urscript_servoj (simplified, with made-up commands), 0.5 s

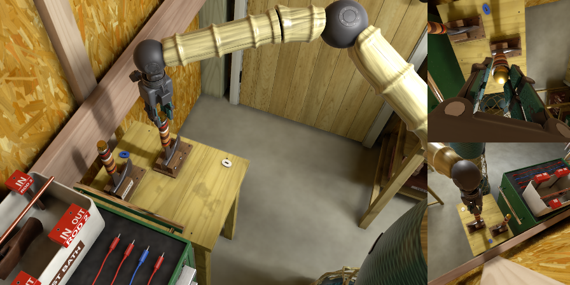R joints 114 10 64 68 -59 -80 -121, 878 65 293, 0 0 -100, -15 -99 0, 32. Torso joints 560. Camera 285 525 1215, 36 -43 -82, -76 -65 0
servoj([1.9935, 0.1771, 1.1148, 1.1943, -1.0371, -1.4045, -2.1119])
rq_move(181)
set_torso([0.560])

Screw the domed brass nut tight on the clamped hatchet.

servoj([2.0173, 0.1642, 1.0662, 1.1926, -0.9885, -1.3770, -1.7623])
rq_move(227)
